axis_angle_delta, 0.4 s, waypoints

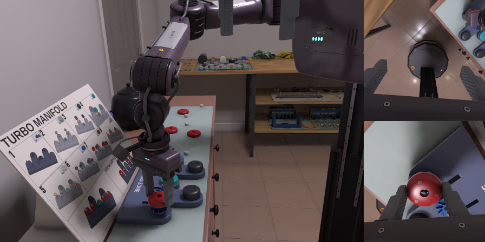R 587 -114 64, 0 1 -100, 25 -97 0, 52. L 505 87 436, 0 0 -100, 0 -100 0, 110. Camera 861 425 475, -51 -79 -35, -83 56 -5

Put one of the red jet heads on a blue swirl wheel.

right position: 0.2 0.0 -0.3; gripper: 4.7
left position: 0.0 0.0 0.0; rotation: -0.04 0.17 0.98 0.1
